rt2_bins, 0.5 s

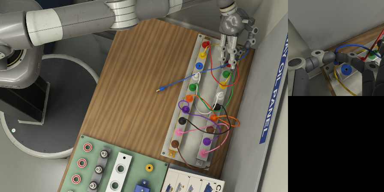R 887 169 64, 53 -56 -64, -69 -72 7, 0, tips 0 -14 158, 30 101 173, 0 8 160, -30 101 173. Base. Camera 543 -364 1408, -2 23 -97, 99 10 0

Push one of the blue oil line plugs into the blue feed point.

0 114 115 134 128 128 112 255 128 128 128 128 127 129 128 128 128 128 127 129 128 128 128
